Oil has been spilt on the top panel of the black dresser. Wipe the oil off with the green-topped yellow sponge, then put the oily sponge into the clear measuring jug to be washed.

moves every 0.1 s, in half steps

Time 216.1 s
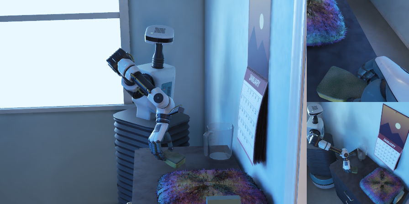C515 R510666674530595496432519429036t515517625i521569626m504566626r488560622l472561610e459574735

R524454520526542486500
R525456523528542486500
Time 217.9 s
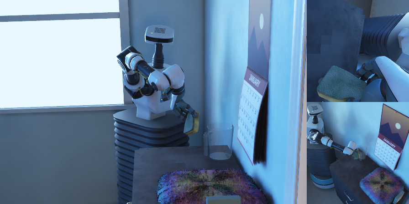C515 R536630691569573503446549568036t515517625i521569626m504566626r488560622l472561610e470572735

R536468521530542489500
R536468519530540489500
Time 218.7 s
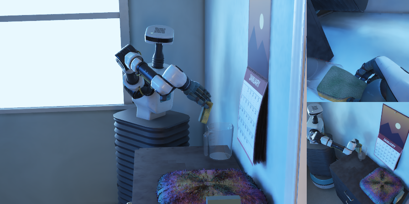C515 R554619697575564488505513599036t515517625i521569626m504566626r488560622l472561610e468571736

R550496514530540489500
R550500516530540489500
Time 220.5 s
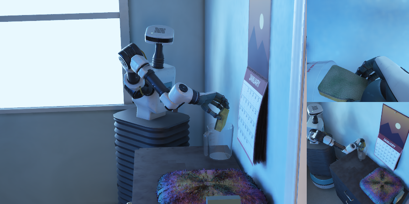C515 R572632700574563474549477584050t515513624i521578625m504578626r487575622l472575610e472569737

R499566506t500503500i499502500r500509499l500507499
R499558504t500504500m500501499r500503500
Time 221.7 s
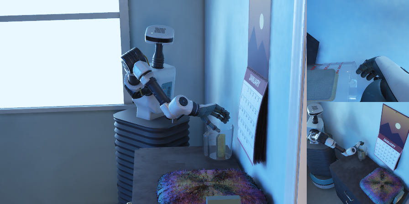C515 R571644700573563474549477584068t515505624i521589626m504588625r487588621l473589609e475574734

R500494502t500493500i500507500m500508500r500508500l500507497
R500472502t500483499i500514500m500517500r500518500l499515493
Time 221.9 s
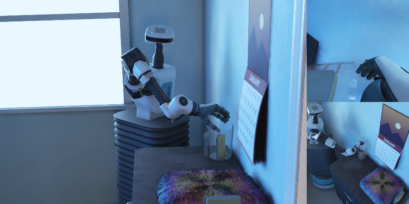C515 R571643700573563474549477584077t515501624i521593626m504593625r487593622l473591609e474574734

R497448503m500516500r500516500
R485426509503506505500i500508499
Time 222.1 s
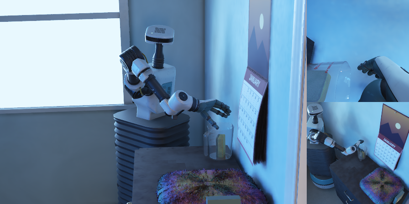C515 R571637700573563474549477584096t515489623i521602625m504605625r487605622l472599605e473572735

R472418512510514511500t500497499i500504499r500503500l499506497
R459422515513522514500m500501500
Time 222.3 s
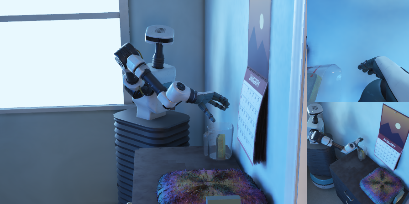C515 R567628701569567472555476580096t515488623i521605624m504606625r487607622l472602604e467569737

R455436514515524516500
R460446513515522516500
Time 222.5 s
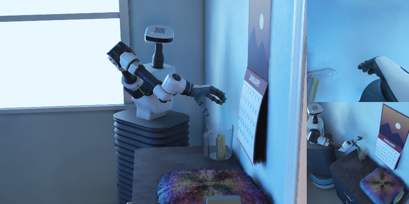C515 R562622702563572470563476574096t515488623i521604625m504606625r487607622l472604602e459568740

R467456510513518514500
R475468510510514511500
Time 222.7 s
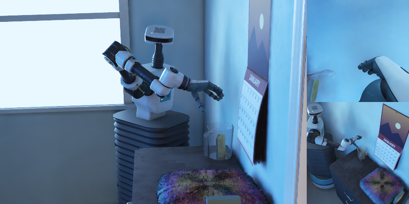C515 R559619703557576470568476569096t515488623i521604625m504606625r487607622l471604602e454567742

R482478508506510508500
R490488506
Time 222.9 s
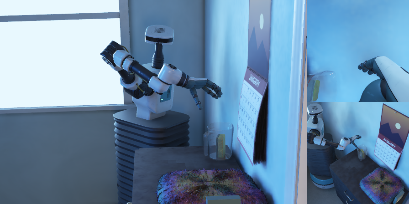C515 R557616703555578469571476566096t515488623i521604625m504606625r487607622l471604602e451567743

R497496503502502500500
hold
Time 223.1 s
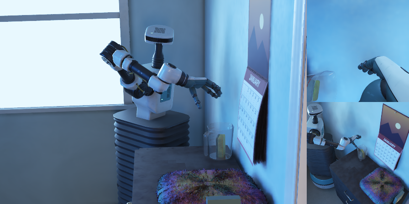C515 R557616704555578469571476566096t515488623i521604625m504606625r487607622l471604602e451567743

hold
hold
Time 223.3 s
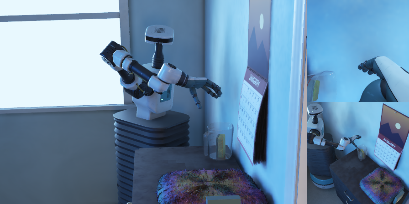C515 R557616703555578469572476566096t515488623i521604625m504606625r487607622l471604602e451567743

hold
hold
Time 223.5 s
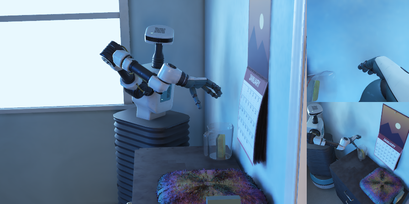C515 R557616703555578469571476566096t515488623i521604625m504606625r487607622l471604602e451567743

hold
hold
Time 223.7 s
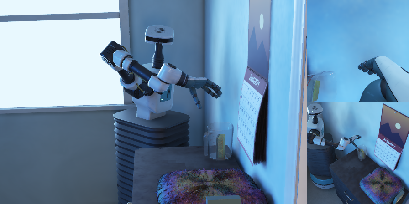C515 R557616703555578469571476566096t515488623i521604625m504606625r487607622l471604602e451567743

hold
hold
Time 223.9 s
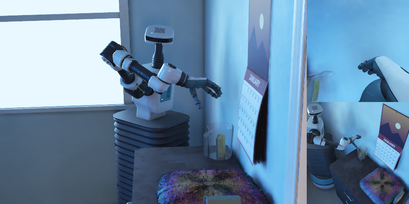C515 R557616703555578469571476566096t515488623i521604625m504606625r487607622l471604602e451567743

hold
hold
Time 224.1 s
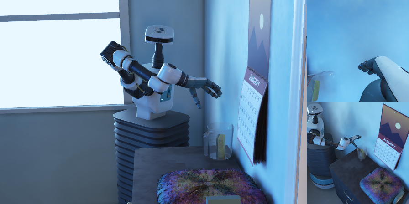C515 R557616703555578469571476566096t515488623i521604625m504606625r487607622l471604602e451567743

hold
hold
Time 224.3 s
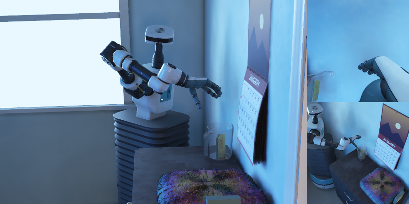C515 R557616703555578469571476566096t515488623i521604625m504606625r487607622l471604602e451567743

hold
hold
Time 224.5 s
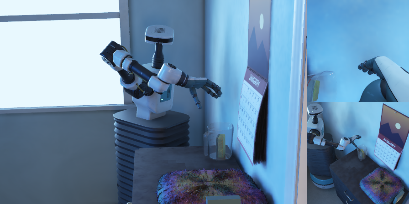C515 R557616703555578469571476566096t515488623i521604625m504606625r487607622l471604602e451567743

hold
hold
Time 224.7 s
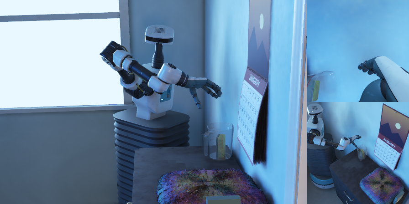C515 R557616703555578469571476566096t515488623i521604625m504606625r487607622l471604602e451567743

hold
hold
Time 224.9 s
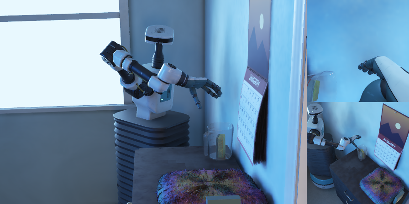C515 R557616703555578469571476566096t515488623i521604625m504606625r487607622l471604602e451567743

hold
hold
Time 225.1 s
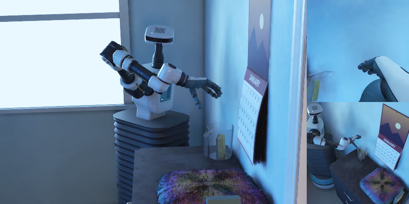C515 R557616703555578469571476566096t515488623i521604625m504606625r487607622l471604602e451567743

hold
hold
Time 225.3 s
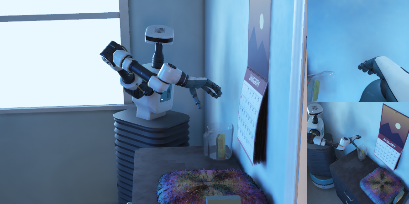C515 R557616703555578469571476566096t515488623i521604625m504606625r487607622l471604602e451567743

hold
hold
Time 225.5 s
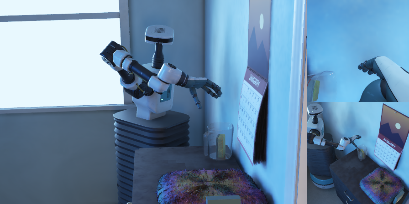C515 R557616703555578469571476566096t515488623i521604625m504606625r487607622l471604602e451567743

hold
hold
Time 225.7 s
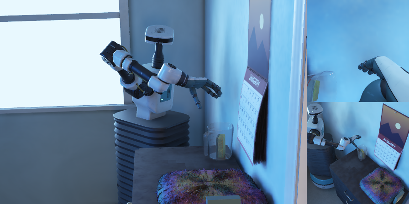C515 R557616703555578469571476566096t515488623i521604625m504606625r487607622l471604602e451567743

done
